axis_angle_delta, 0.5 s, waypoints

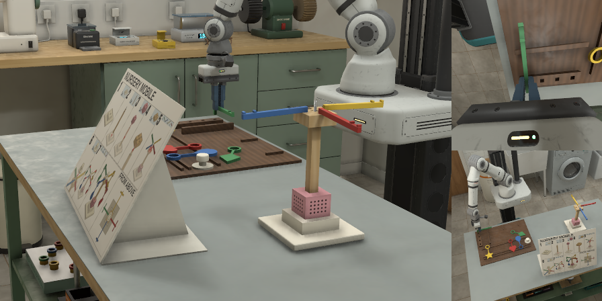R 329 -341 868, 0 0 -100, 100 -8 0, 7. Base. Camera 1359 1547 1338, -47 -84 -27, -87 49 1

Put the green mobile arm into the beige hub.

position: 1.3 4.3 7.7; rotation: -0.01 0.02 -1.00 19.2; gripper: 0.0
base: 0.1 0.0 0.0
